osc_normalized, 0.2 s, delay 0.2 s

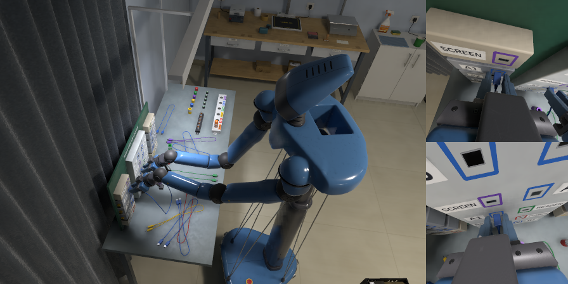R 726 -313 211, 72 -20 -67, -26 -96 0, 26. L 777 -132 270, 71 -19 -68, -26 -97 0, 26. Base. Camera 546 936 1686, -13 -69 -71, -99 13 5

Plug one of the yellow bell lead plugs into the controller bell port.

[-0.131, 0.028, 0.074, 0.001, 0.001, 0.013, 0.45, -0.074, 0.024, 0.041, 0.006, 0.014, 0.014, 0.45, -0.002, 0.001, 0.000]
